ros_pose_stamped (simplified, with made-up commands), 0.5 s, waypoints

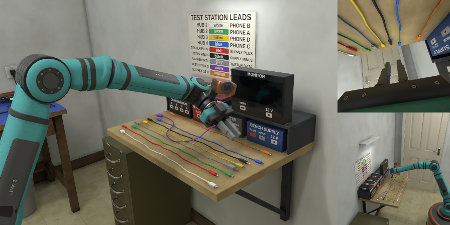R 857 -228 91, -3 -83 -55, 100 -4 1, 18. Camera 67 -878 535, 59 74 -33, 77 -64 -7
pose: {position: {x: 0.8565, y: -0.2278, z: 0.0908}, orientation: {x: 0.634, y: 0.610, z: -0.339, w: 0.332}}
gripper: {position: 0.0179}

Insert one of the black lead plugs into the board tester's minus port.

pose: {position: {x: 0.8550, y: -0.2569, z: 0.0145}, orientation: {x: 0.640, y: 0.604, z: -0.346, w: 0.325}}
